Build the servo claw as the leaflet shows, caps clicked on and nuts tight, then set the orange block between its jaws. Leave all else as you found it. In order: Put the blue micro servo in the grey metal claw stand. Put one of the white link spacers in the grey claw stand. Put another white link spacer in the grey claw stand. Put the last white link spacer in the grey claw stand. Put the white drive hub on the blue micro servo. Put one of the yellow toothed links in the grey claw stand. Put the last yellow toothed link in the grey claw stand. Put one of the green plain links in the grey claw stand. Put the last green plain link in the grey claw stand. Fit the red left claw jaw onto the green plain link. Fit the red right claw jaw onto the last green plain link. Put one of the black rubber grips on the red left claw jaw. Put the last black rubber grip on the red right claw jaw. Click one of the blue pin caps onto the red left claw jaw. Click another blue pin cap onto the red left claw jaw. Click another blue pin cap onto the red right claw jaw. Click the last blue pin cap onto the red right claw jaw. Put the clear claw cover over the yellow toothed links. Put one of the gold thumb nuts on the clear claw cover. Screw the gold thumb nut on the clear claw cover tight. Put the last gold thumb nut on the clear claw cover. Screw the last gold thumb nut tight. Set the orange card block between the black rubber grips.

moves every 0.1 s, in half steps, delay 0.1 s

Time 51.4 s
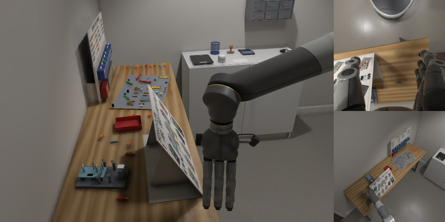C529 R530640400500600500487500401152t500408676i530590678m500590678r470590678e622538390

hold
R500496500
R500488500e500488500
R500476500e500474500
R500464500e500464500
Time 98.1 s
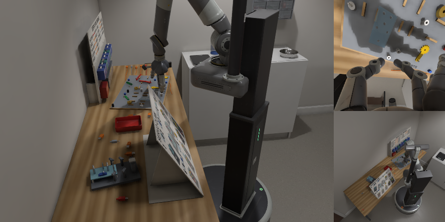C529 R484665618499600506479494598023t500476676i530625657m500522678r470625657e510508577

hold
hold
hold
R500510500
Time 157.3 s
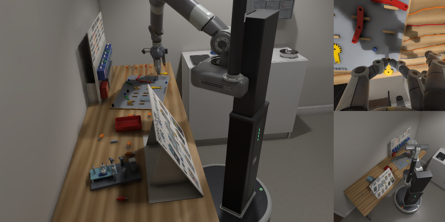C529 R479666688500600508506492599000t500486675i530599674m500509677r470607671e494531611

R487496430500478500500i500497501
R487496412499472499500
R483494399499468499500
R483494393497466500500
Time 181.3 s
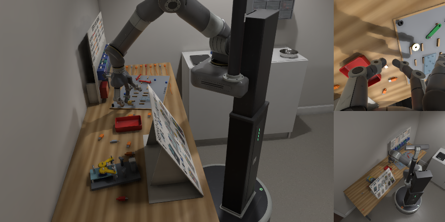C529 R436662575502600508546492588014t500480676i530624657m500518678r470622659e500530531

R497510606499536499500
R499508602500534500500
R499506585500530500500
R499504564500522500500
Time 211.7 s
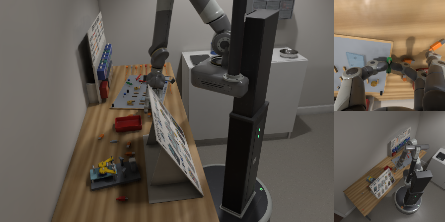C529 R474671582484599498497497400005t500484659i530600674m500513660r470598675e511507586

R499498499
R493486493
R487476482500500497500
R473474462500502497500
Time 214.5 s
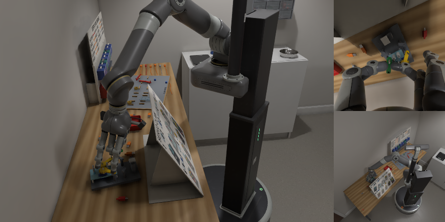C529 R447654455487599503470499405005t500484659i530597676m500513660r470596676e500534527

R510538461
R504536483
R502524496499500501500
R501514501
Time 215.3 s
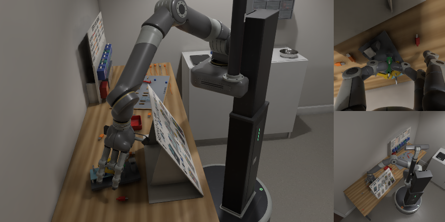C529 R449663447485599503468498405005t500484659i530597676m500513660r470596676e501543518

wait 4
R501504501501502499500
R503506500503502497500
R501508499
R500508500
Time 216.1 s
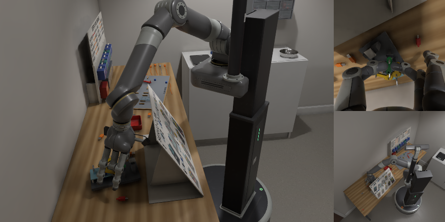C529 R449664447486599504468499405005t500484659i530597676m500513660r470596676e500544517

R501510501
R501514501
R500512500
R500508500
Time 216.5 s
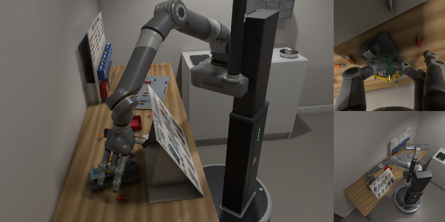C529 R449666447486599504468500405005t500484659i530597676m500513660r470596676e500545517

R501506501
hold
hold
R501502501499500496500
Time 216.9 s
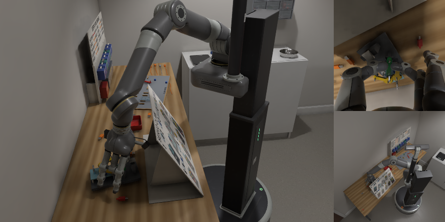C529 R449667447486599504468499405005t500484658i530597676m500513660r470596676e500546517

R500502500498500491500
R500500500496500490500
R499496501495500486500
R499492501494500481500
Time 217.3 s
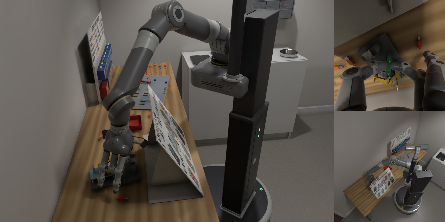C529 R449667447491600503468499405005t500484658i530597676m500513660r470596676e498547518

R499492501494500481500
R499494501495500486500
R499496501496500490500
R500496500497500494500
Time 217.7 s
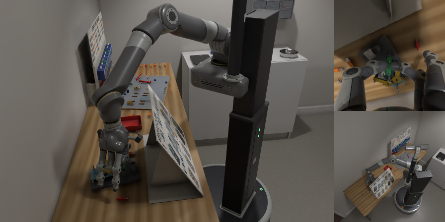C529 R449666447504600499468500405005t500484658i530597676m500513660r470596676e493550522

R500498500499500496500
hold
R500500500499500499500
hold
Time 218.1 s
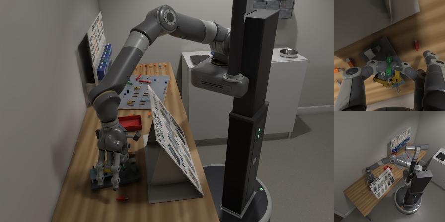C529 R449665447508600497468500405005t500484658i530597676m500513660r470596676e491552523

R501498501
hold
hold
hold
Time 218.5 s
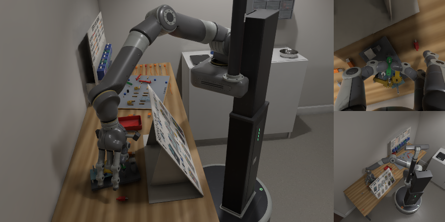C529 R449665447508600497468499405005t500484658i530597676m500513660r470596676e491551524

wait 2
R500502500501500501500
R500506500501500504500
R501508501501500504500
R501506501501500504500
R500506500503500506500
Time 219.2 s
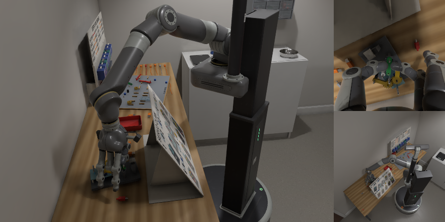C529 R449666447506600498468500405005t500484658i530597676m500513660r470596676e492551523

R501506499503500506500
R503502500
hold
hold
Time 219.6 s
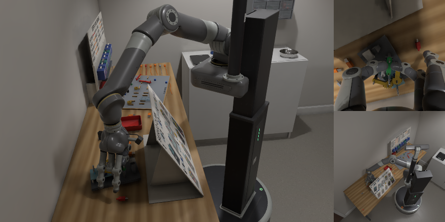C529 R449667447502600499468500405005t500484658i530597676m500513660r470596676e493551522

hold
Rt500504498m500494497
Rt500501500m500499500
Rt500498500m500501500
Rt500497500m500503500
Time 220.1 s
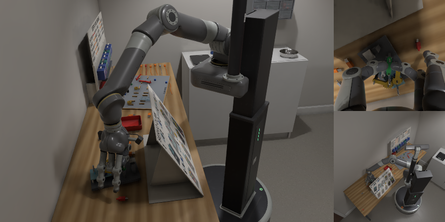C529 R449667447503600499468500405005t500484658i530597676m500513661r470596676e493551522

Rt500495500m500505500
R500500500m500504500
Rt500496500
hold
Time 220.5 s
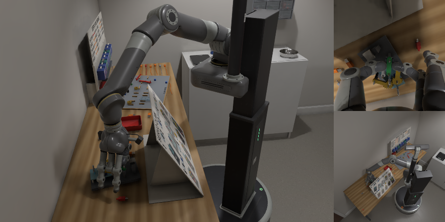C529 R449667447503600499468500405014t500480658i530597676m500518661r470596676e493551522

R500490500i500505497r500505497
R500474500t500501500i500515491r500516491
R500458511500508500500t500503499i500526482m500497498r500527482
R500448530500520500500t500505498i500518488m500494497r500519487
R499458558500536500500t500501500i500514490m500498499r500514489
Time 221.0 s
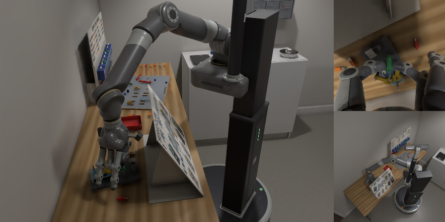C529 R449662448503600499466500406014t500480658i530611668m500517660r470611668e494547523

R498480589500552500500t500503499i500502499m500495498r500502498
R497498606500564500500t500499501i500503497m500500501r500504497
R497502609501568499500t500500501m500502502
R498500608501568499500i500503497m500503502
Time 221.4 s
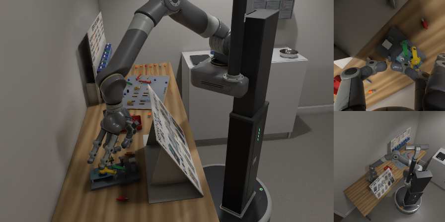C529 R449657465501600498433499425007t500483657i530622660m500512658r470622659e496533534

R497500606503568500500i500503497
R497500609503568500500
R498500608501566499500
R498502608501562499500i500503497
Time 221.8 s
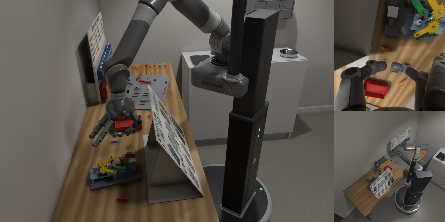C529 R448657489500600498405499470010t500482658i530620661m500515660r470625657e500523543

R497502609501558499500
R496502607501554499500i500503497
R496502607501550499500i500503497
R496502607501546499500i500503497
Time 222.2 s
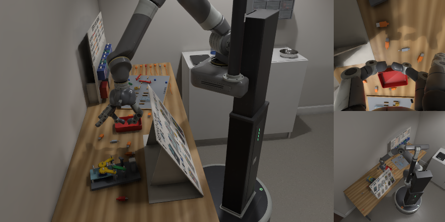C529 R447658513500600499401500515010t500482658i530619662m500515660r470625657e503516551

R493502607501542499500i500506494
R493502607501536499500
R493502607501532499500
R494502609501528499500
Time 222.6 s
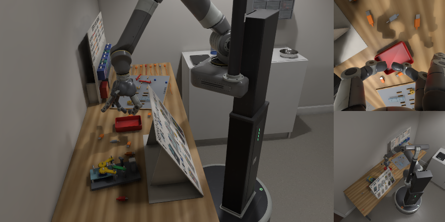C529 R445658540500600499413501549010t500482658i530619662m500515660r470625657e505513562

R493504607500526500500
R493504607500522500500
R491504606500518500500
R490504607501516499500
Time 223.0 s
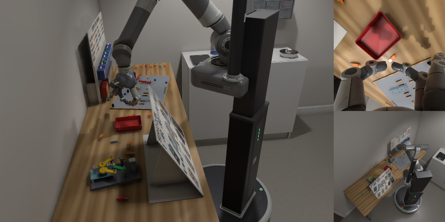C529 R444659564500600499424501565010t500482658i530619662m500515660r470625657e504512573

R490504607501514499500
R490504607500510500500
R491504609500506500500
R490504607500504500500
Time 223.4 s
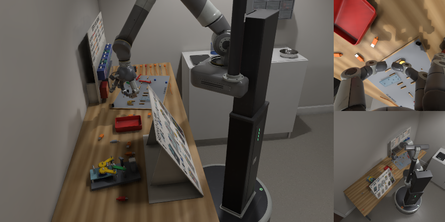C529 R441660585501600499430501571010t500482658i530619662m500515660r470625657e502513581

R489504606
R490506607
R490504607
R490504607
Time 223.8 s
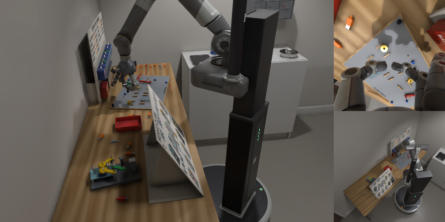C529 R439661608501600499431502572010t500482658i530619662m500515660r470625657e500517593

R490504607500500500500
R490506607
R488504609
R489504606500500500500
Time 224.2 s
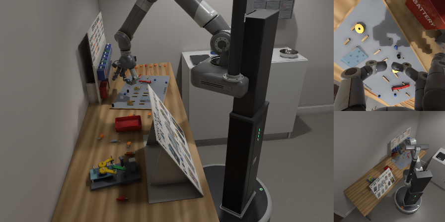C529 R436662635502600498431503572010t500482658i530619662m500515660r470625657e498524608

R492504600
R492506589
R493508569500502500500
R495512545
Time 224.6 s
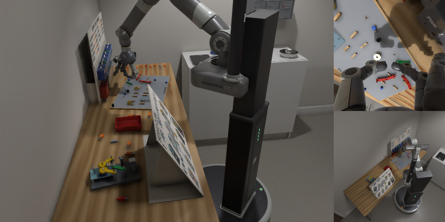C529 R434663656502600497431503572010t500482658i530619662m500515660r470625657e497532618

R498516524
R500514508
R498508504
R499506501
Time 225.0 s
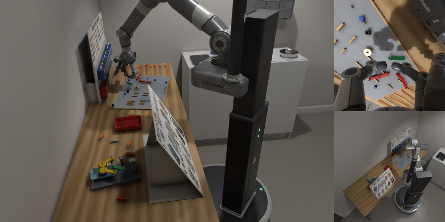C529 R434666661502600497431503573010t500482658i530619662m500515660r470625657e496535620

R500504500
hold
hold
hold
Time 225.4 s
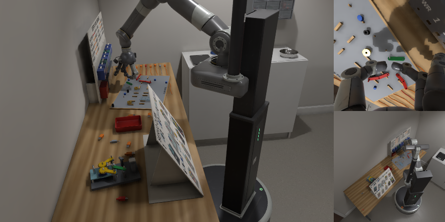C529 R433667661502600498431503573010t500482658i530619662m500515660r470625657e496536620

hold
R500512500500494500500
R499526499500490500500
R497534500500492500500
R499532501500494500500
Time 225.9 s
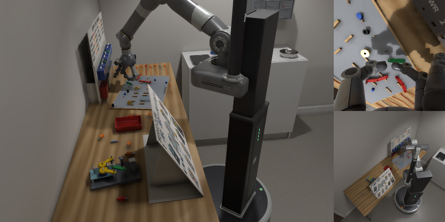C529 R433672661502600498428503569010t500482658i530619662m500515660r470625657e494538621

R501526501
R500516500
R500508500
hold
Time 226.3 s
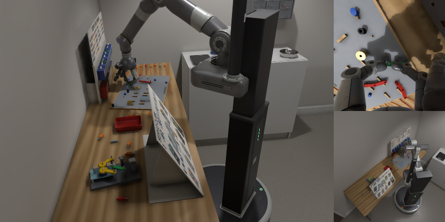C529 R433676661502600498427503568010t500482658i530619662m500515660r470625657e493541622

R500500500
Rt500504500m500496500
Rt500505500m500495500
Rt500505500m500495500
Rt500504500m500495500
Rt500504500m500495500
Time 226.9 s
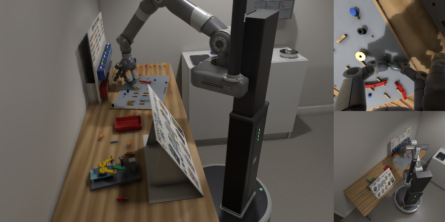C529 R433676661502600498427503568002t500486658i530619662m500511660r470625657e493541622

R500494500t500504500
R500488500t500501499i500505495m500497498
R500484500t500503497i500503497m500493495r500497503
R501484499t500505495i500499501m500489493r500493506
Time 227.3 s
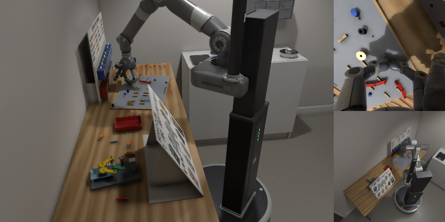C529 R433675661502600498427503568000t500488659i530619662m500509661r470625657e494540622

R500486500t500507495i500495504m500489493r500491508
R500490500i500494504m500488493r500492506
Ri500494504r500492506
R501498501i500494504r500493505
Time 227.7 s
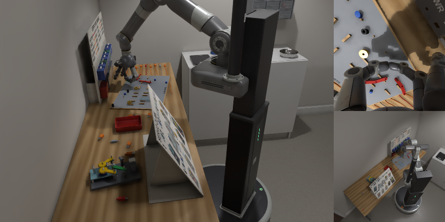C529 R433672661502600498427503568000t500488658i530612667m500508660r470613666e494538622

Ri500492505
hold
hold
R504500499497494506500i500496502r500502499
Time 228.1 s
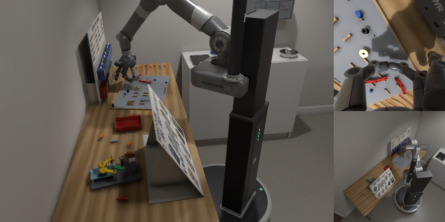C529 R433671661502600498427503568000t500488658i530604672m500508660r470606671e495538622

R510500499490486512500
R515500502479478519500i500496502
R520500504474470524500i500496502e571506586
R521500502466464528500
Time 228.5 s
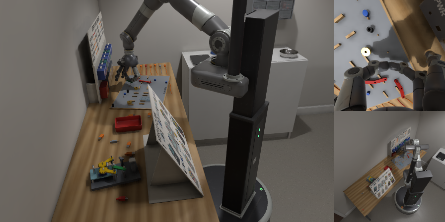C529 R435672661495599490420502560000t500488658i530601674m500508660r470608671e501537629

R523500501462462530500
R522502504458462528500i500497501
R520502504457462524500
R518502505458464520500
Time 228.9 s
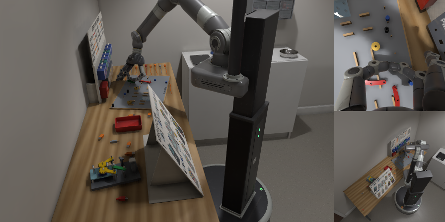C529 R439672660483590461406497535000t500488658i530598675m500508660r470608670e516546649

R515504502464470514500i500498501
R510514499474480507500
R506524497484488504500
R503522497
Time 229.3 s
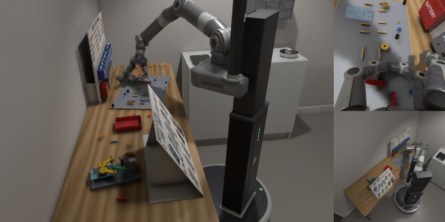C529 R443673661486574435401493513000t500488658i530595677m500508660r470608670e519567659

R500516500t500506496m500491495
Rt500502499m500497499
Rt500499500m500501500
Rt500497500m500502500
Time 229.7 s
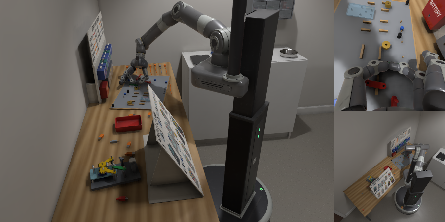C529 R443676661486573433401492512000t500488658i530594677m500508661r470608670e518569659

Rt500496500m500504500
Rt500495500m500505500
Ri500515492m500505500r500503498
Rt500498500i500522487r500511491
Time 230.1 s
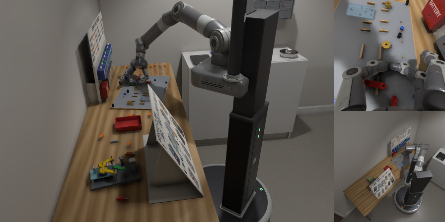C529 R443676661486573433401492512004t500484658i530594677m500512661r470608670e519569659

Ri500522486r500512491
Ri500516489r500513489
Ri500510492
R500494497511500498500i500506495r500505496
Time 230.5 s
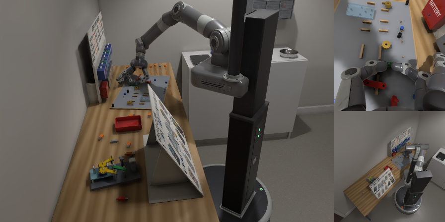C529 R443676661486573433401493512009t500482658i530620661m500515661r470619662e518569659

R500488497524500494500r500505496
R500480494540502490500i500502498
R499478493554502488500t500497500m500504500
R498474491561502487500t500496500r500502498
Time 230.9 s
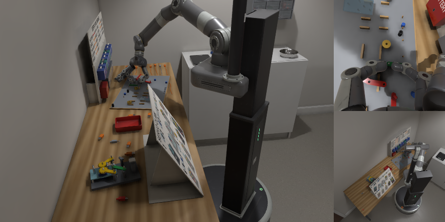C529 R443674660489584447401495512010t500482658i530624658m500515661r470623659e517556655

R498474491564502484500
R497478494556516484500
R496484496542538486500r500503497
R496492498523558490500
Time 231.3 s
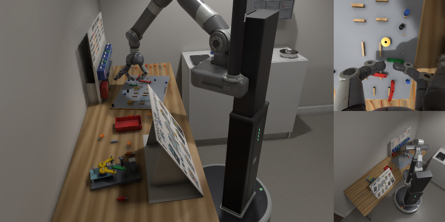C529 R443670660497599489401499517017t500479658i530624657m500519661r470622659e508534634

R496498501509570495500
R494504503503574497500
R494504503501576499500
R494504500500576500500
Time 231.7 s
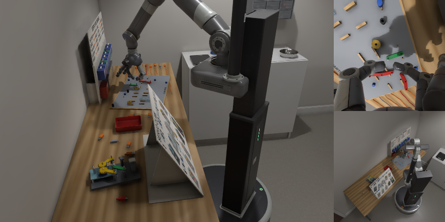C529 R442669660500600500422500563017t500478658i530624657m500519661r470622659e501531623

R496504501500576500500
R497502503500574500500
R496502501500572500500
R496502501500562500500
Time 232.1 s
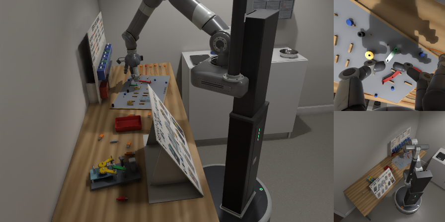C529 R441670660500600499471501596017t500478658i530624657m500519661r470622659e497532617

R496502501500548500500
R499502501500534500500
R500502500500520500500
R500500500500512500500
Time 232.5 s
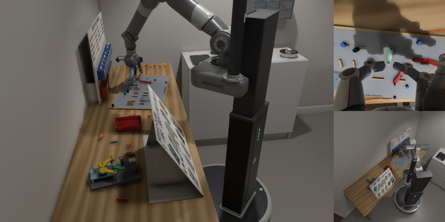C529 R440670661500600499510501600017t500478658i530624657m500519661r470622659e494533614

R500500500500506500500
R500500500500502500500
R500500500500502500500
hold
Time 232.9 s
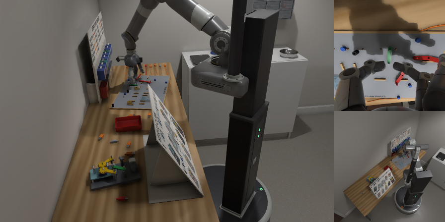C529 R440670661500600499516501599017t500478658i530624657m500519661r470622659e494533614

hold
hold
R501512501500502500500
R501524501500504500500
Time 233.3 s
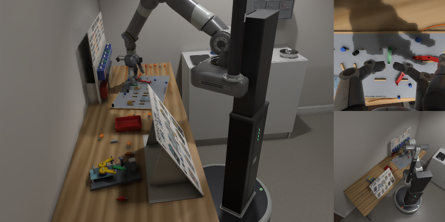C529 R440670661500600499517501599017t500478658i530624657m500519661r470622659e493533613

R501532501
R501532501500502500500
R503526500
R500516500
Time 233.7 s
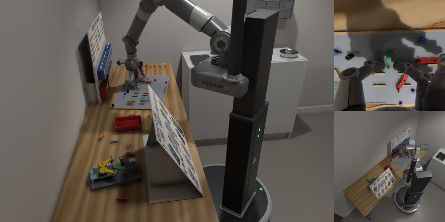C529 R440678661500600499519501598017t500478658i530624657m500519661r470622659e491538615

R500508500
hold
R500500500
Rt500505500m500495500r500502498
Rt500506500m500494500
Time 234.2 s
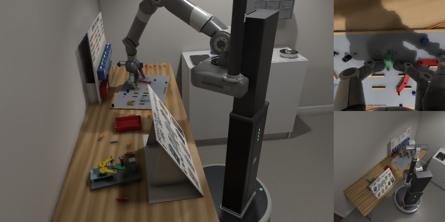C529 R440679661500600499519501598017t500478658i530624657m500519661r470622659e491539616

hold
Rt500504500m500494500r500503497
Rt500504500m500494500
Rt500500499m500497498
